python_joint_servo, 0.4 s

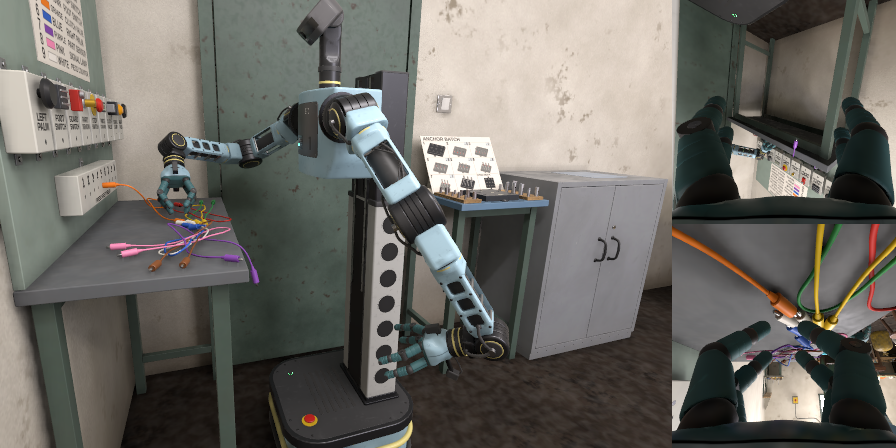R joints 45 49 -47 99 96 -77 -148, 470 -126 873, -4 63 -77, -100 -7 0, 26, tips 19 -21 131, 19 21 131, -19 21 131, -19 -21 131. L joints -14 49 -118 41 67 98 -97, 3 365 605, 64 -67 -39, 68 72 -12, 112, tips 19 66 131, 19 -66 131, -19 -66 131, -19 66 131. Torso joints 643. Base. Camera 420 1070 1101, -34 -91 -24, -94 34 2
right.servo_j([0.790, 0.852, -0.828, 1.726, 1.680, -1.349, -2.577])
right.gripper.move(0.026)
right.move_thumb(0.019, -0.021, 0.131)
right.move_index(0.019, 0.021, 0.131)
right.move_middle(-0.019, 0.021, 0.131)
right.move_ring(-0.019, -0.021, 0.131)
left.servo_j([-0.240, 0.861, -2.061, 0.722, 1.171, 1.708, -1.688])
left.gripper.move(0.112)
left.move_thumb(0.019, 0.066, 0.131)
left.move_index(0.019, -0.066, 0.131)
left.move_middle(-0.019, -0.066, 0.131)
left.move_ring(-0.019, 0.066, 0.131)
torso.move(0.643)
base.move(0.000, 0.000, 0.000)

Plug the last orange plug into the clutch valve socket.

right.servo_j([0.674, 0.847, -0.784, 1.656, 1.780, -1.266, -2.742])
right.move_thumb(0.018, -0.021, 0.131)
right.move_ring(-0.019, -0.020, 0.130)
